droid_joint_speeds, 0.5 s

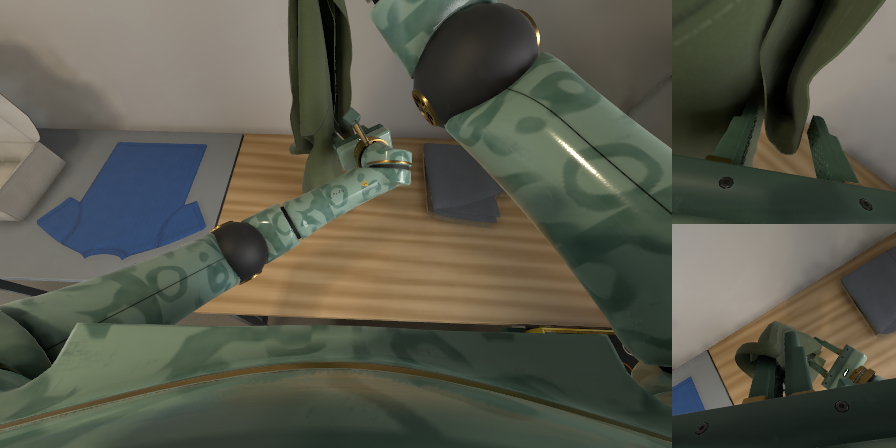R joints 91 -22 -34 56 114 158 166, 580 29 1341, 58 -22 -78, -36 -93 0, 4. L joints 44 -11 -60 66 -6 -101 121, 590 -15 1028, 86 34 -38, 42 -89 16, 48. Torso joints 435. Base. Camera 103 1 1454, 49 1 -87, 2 -100 0

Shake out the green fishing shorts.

[0.00, 0.00, 0.00, 0.00, 0.00, 0.00, 0.00, 0.94, 0.01, 0.00, 0.00, -0.02, 0.00, 0.02, 0.00, 0.57, 0.000, 0.000, 0.000, 0.000]
